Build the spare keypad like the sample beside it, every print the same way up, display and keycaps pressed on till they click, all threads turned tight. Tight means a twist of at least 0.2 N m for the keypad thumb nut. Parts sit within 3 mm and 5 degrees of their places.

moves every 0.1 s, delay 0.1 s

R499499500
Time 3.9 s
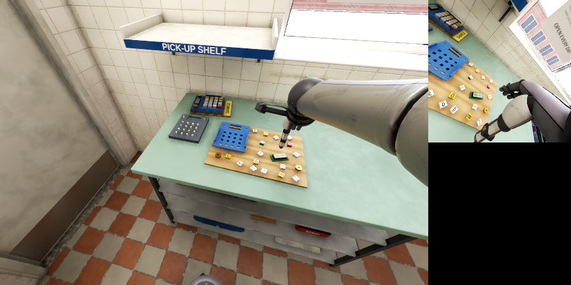C545 R552584343500600500553500585081t513490603i518589604m503590605r489590602e541516251 E532545

hold
Ri501500500r500491501
Rm501500500r500464495
Ri502500500m502500500r502447473
Rr502458456
Rr502482464
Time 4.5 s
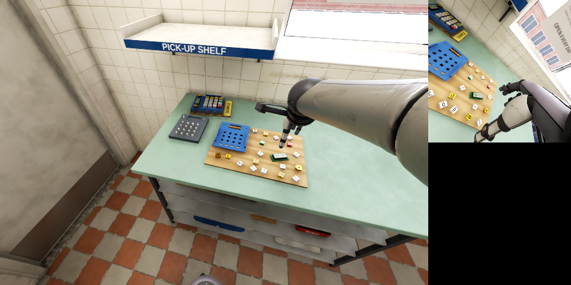C545 R552584343500600500553500585081t513490603i519589604m504590605r489552595e541516251 E532545

Rr501497482
Rr500499494
R500500499t500501500i500499500m500499500r500500495
R507499497500502501500t500509501i500488501m500491500
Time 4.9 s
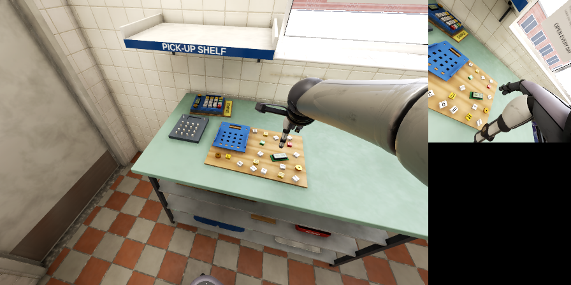C545 R552584343500600500553500585081t513489603i520589604m505590605r492533559e541516251 E532545

R518497493499505502500t500512501i500485501m500488500
R534495486499509505500t500514501i500487500m500488500
R549494479498512508500t500513500i500489500m500488500
R564496469497516512500t500512500i500495500m500488500
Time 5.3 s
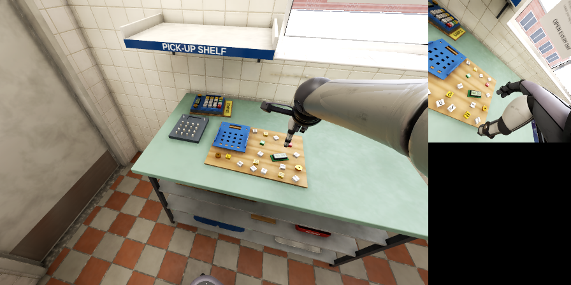C545 R556583341498600499556502583062t513501605i520574605m505578605r491534555e543515250 E532545

R577500458496520515500t500506500i500495500m500495500
R585508447494523519500t500504500i500496500m500495500e557504468
R587516437493525522500t500506500i500496500e562510463
R583526428493525525500t501521496i499490499m500490498r500500498e564516458
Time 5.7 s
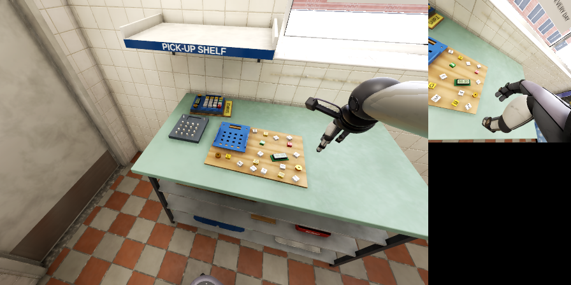C545 R577583330483599498570514570043t513511605i520567605m505568605r491534555e557515243 E532545

R575535422492525528500t500506499i500496499m500496499r501500500e562522455
R564544416492523531500t500494500i500502500m500501500r500500501
R553552412492522533500m500504501
R539559410493521535500
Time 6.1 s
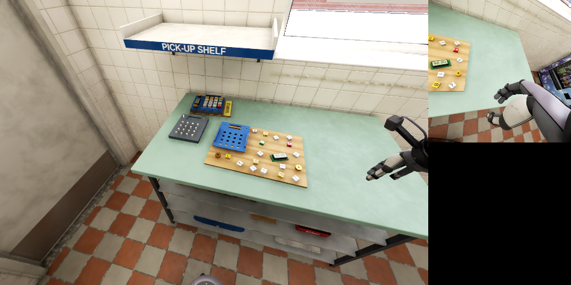C545 R603593304451587499577544545033t513518604i520563605m505564605r492534555e581523226 E532545

R526564408493520538500
R511567408495519540500
R497569409496518542500e534558439
R483570410499518544500
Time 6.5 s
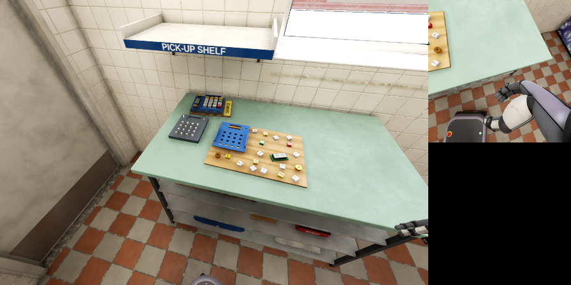C545 R611610280425565506564572528039t513513604i520565605m505565605r491534556e591533213 E532545

R469570412501517546500e518563442
R456567414503517548500e511554457
R445563417506518548500e507549469
R439555418509520546500e504544476
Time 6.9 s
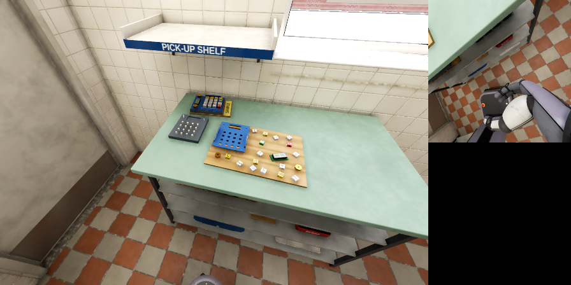C545 R604630253405523522527594519039t513513604i520565605m505565605r491534556e598552195 E532545

R436548416511523543500e500548473
R440537413511526535500
R448527411510528526500
R464514409507527511500
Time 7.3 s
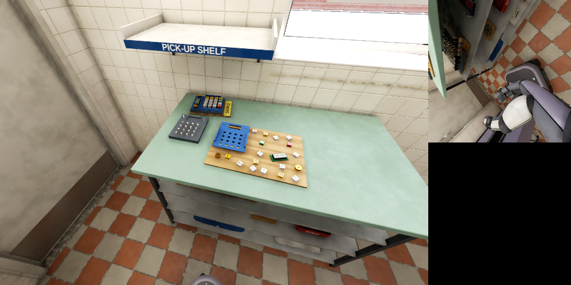C545 R586645228413475543486595527039t513513604i520565605m505565605r491534556e599566187 E532545

R482502407503524497500
R504487406497519481500
R523472406492512469500
R539457411488504460500
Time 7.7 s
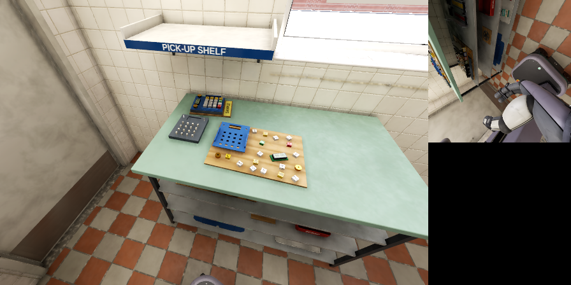C545 R579647200430468563490593536039t513513604i520565605m505565605r491534556e598570183 E532545

R549444418485496454500
R555431429483489452500e500457524
R558421439482484451500
R557414451482480453500
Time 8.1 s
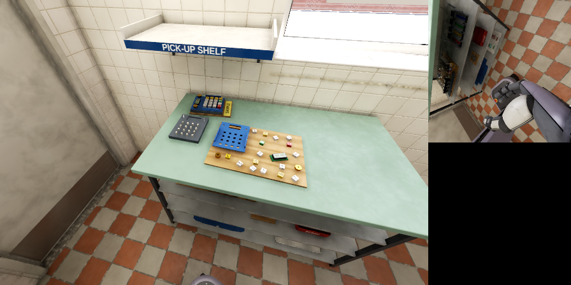C545 R592634174425510566532592523039t513513604i520565605m505565605r491534556e599560190 E532545

R554409461481478455500
R547411472482477460500
R539417481483478465500
R530429488485481472500
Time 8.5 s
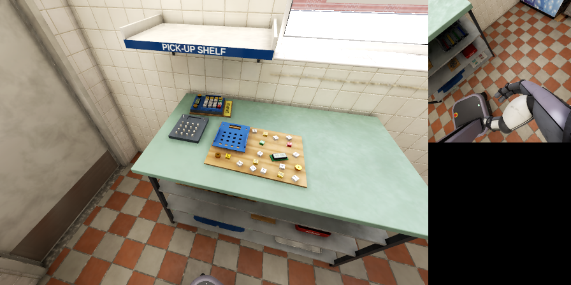C545 R610610159430557543569570518039t513513604i520565605m505565605r491534556e596545197 E532545

R522442493488485479500e487474514
R514459496491490486500e492484510
R507476499495494492500
hold
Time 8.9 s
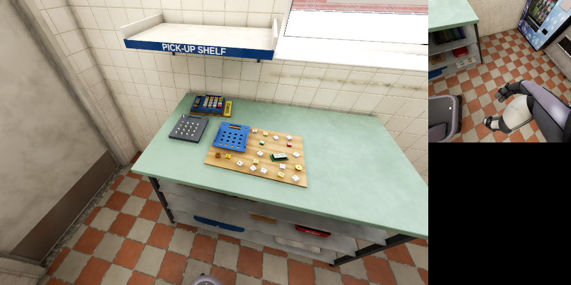C545 R619590155443580521582552524039t513513604i520565605m505565605r491534556e591535202 E532545

hold
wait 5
R499499502
hold
hold
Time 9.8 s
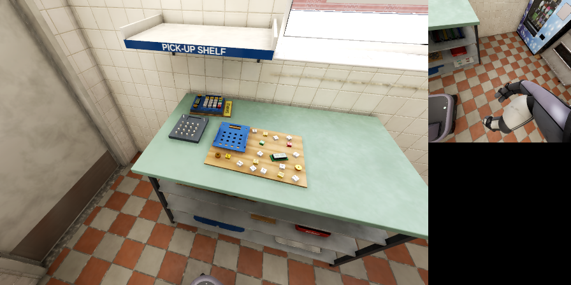C545 R620588155445581519583551525039t513513604i520565605m505565605r491534556e591534203 E532545

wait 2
R499502501
R499507501e500508499
R499515501e500517499
R499524501e500526499
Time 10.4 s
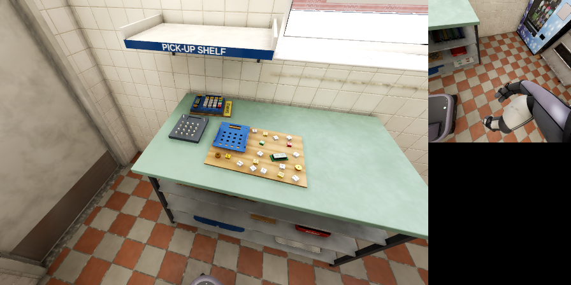C545 R620589155445581519583551524039t513513604i520565605m505565605r491534556e591535203 E532545

R500531501e501531499
R500534501e501532499
R499535501e501532499
R499532501e501531499
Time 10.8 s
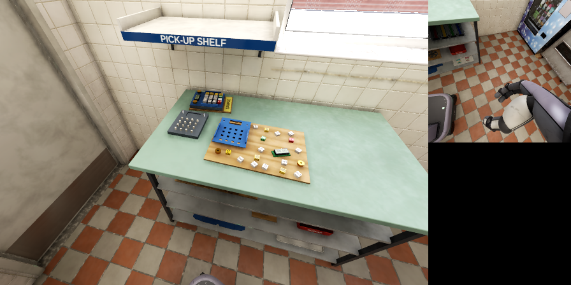C545 R620589155445581519583551524039t513513604i520565605m505565605r491534556e591535203 E532545

R499529501e500530499
R499528501e500530499
R499529501e500531499
R499530501e500532499
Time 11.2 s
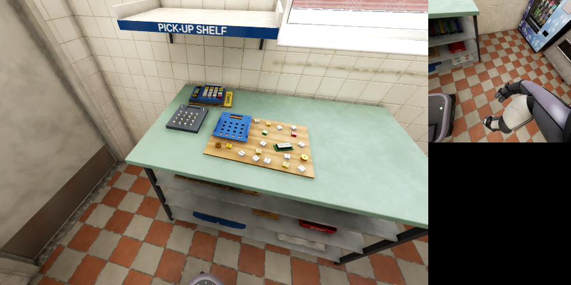C545 R620590155444581519583551525039t513513604i520565605m505565605r491534556e591534203 E532545

R499528501e500532499
R500524500e500531499
R500516500e500523499
hold
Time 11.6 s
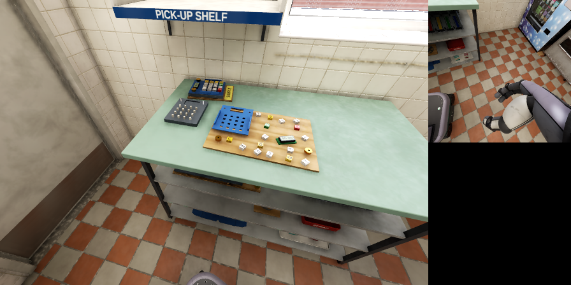C545 R620589155444581519583551524039t513513604i520565605m505565605r491534556e591534203 E532545

R499503501
hold
hold
hold
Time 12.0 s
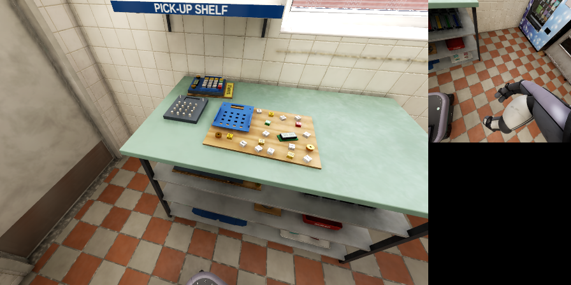C545 R620588155445581519583551525039t513513604i520565605m505565605r491534556e591534203 E532545

hold
B501500504
B502501510
B504501518
B506502525
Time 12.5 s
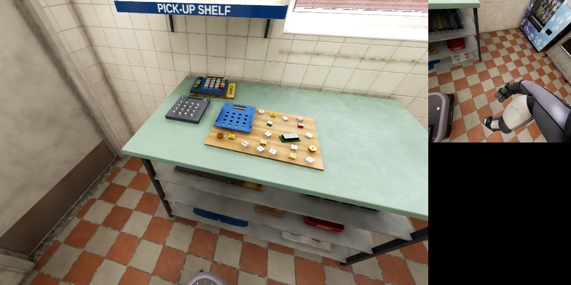C545 R620588155445581519583551525039t513513604i520565605m505565605r491534556e591534203 E532545

B508502532
B510503539
B511504546
B513505552
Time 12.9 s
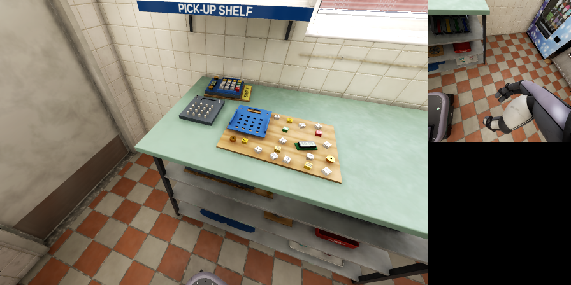C545 R620588155445581519583551525039t513513604i520565605m505565605r491534556e590534201 E532545

B514505558
B515505564
B516505569
B517506573
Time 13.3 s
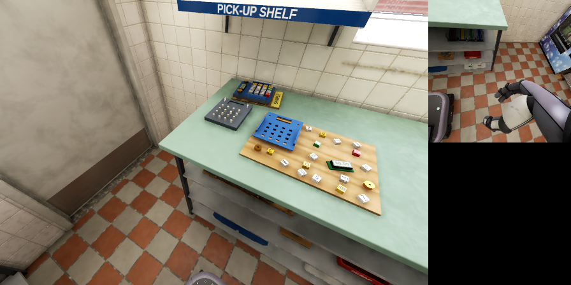C545 R620588155444581519583551525039t513513604i520565605m505565605r491534556e591534203 E532545

B518507576
B519507580
B520507583
B520507585
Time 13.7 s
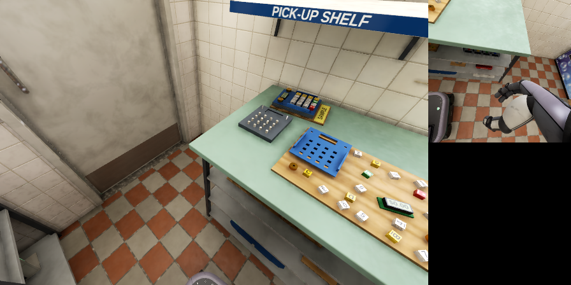C545 R620588155444581519583551525039t513513604i520565605m505565605r491534556e590534199 E532545

B521508587
B521508588
B521508588
B520507587
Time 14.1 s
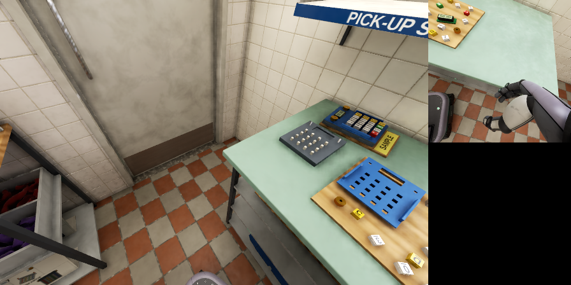C545 R620588155444581519582551525039t513513604i520565605m505565605r491534556e591534203 E532545

B520507586
B520507584
B520507582
B519507579
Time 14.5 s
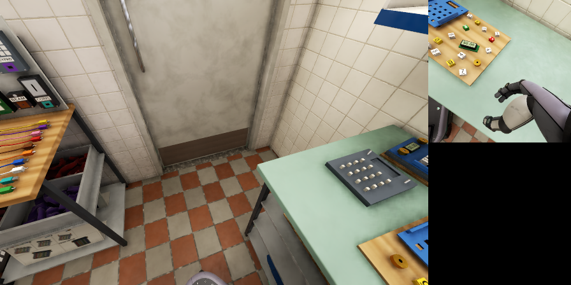C545 R620588155444581519582551525039t513513604i520565605m505565605r491534556e591534203 E532545

B518507575
B517506571
B516505567
B514505562
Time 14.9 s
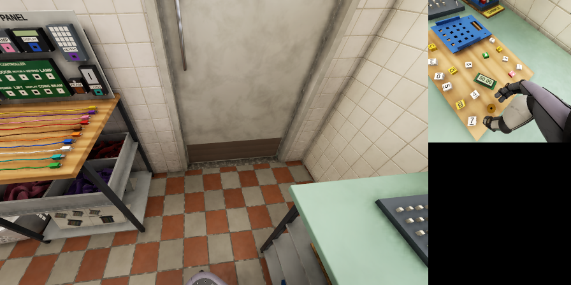C545 R620588155444581519583551524039t513513604i520565605m505565605r491534556e590534200 E532545

B513505556
B512504549
B510503543
B509503536
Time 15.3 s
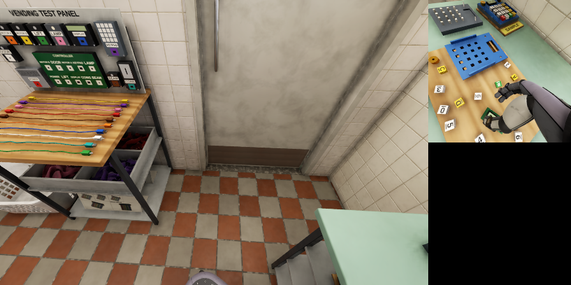C545 R620588155444581519583551524039t513513604i520565605m505565605r491534556e591534201 E532545

B507502529
B505502522
B503501515
B502501508
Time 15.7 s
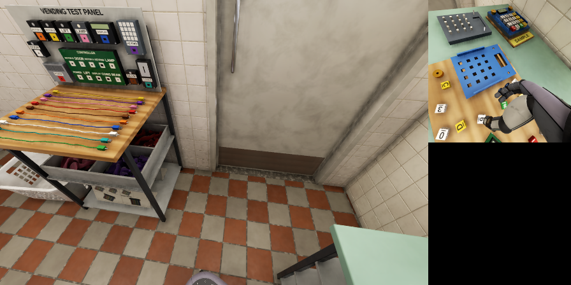C545 R620588155444581519582551524039t513513604i520565605m505565605r491534556e591534203 E532545

hold
hold
hold
E497500
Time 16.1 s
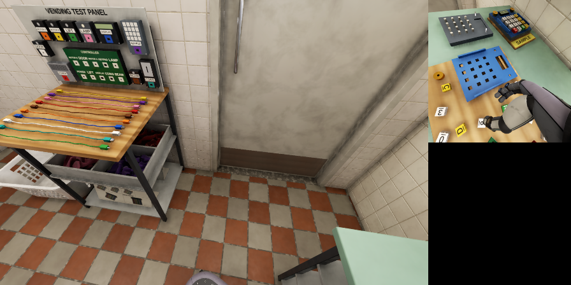C545 R620588155444581519583551524039t513513604i520565605m505565605r491534556e591534203 E532545

E484500
E460500
E430499
E399499
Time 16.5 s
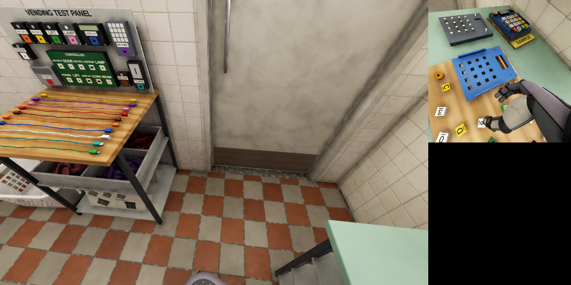C545 R626588166443581514580551532039t513513604i520565605m505565605r491534556e593534211 E527545

E373499
E351499
E337499
E330499
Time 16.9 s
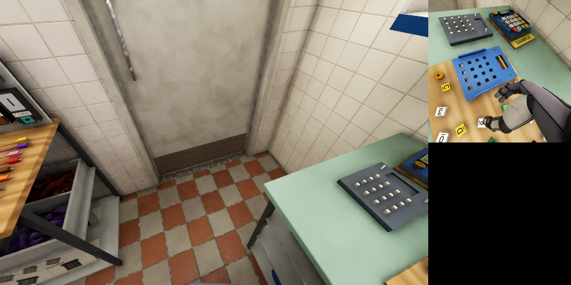C545 R639588251446581478547551572039t513513604i520565605m505565605r491534556e586534269 E492545

E332499
E340499
E357499
E379499
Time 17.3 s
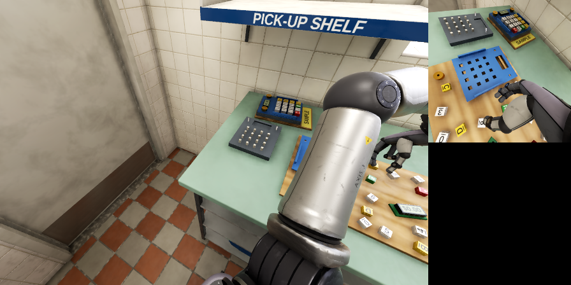C545 R594589336472581449490551586039t513513604i520565605m505565605r491534556e541534316 E452545

E407499
E440500
hold
hold
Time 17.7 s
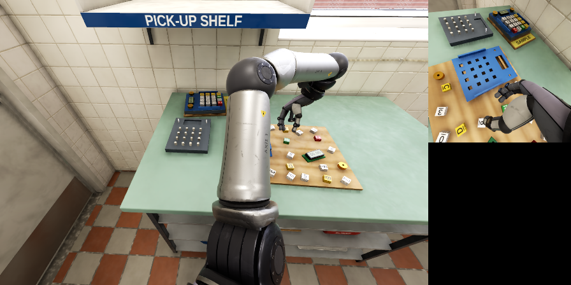C545 R557589360489581442464551578039t513513604i520565605m505565605r491534556e513534325 E435545

hold
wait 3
R498499500t500501500
R492499506
R484498514501502500500
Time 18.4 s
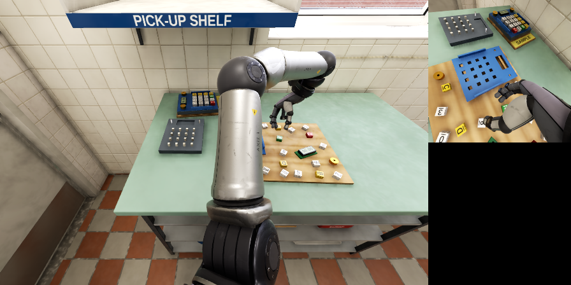C545 R553589361490581442462551577039t513513604i520565605m505565605r491534556e510534325 E433545

R473498525502510498500
R463497535504519497500
R453496544506528495500e465505501
R445495551507534493500
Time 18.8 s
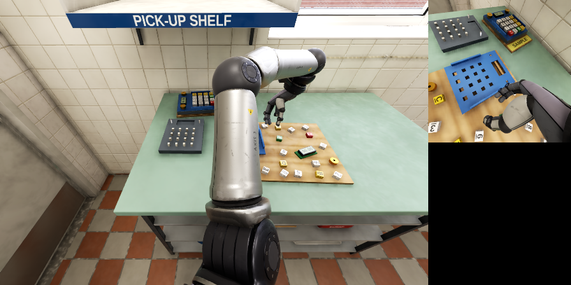C545 R547588367487582444469550581039t513514604i520565605m505565605r491534556e507534325 E433545

R440495555507538492500
R437496558507540491500
R437496558506540491500e458524503
R438496557505539491500e465530506
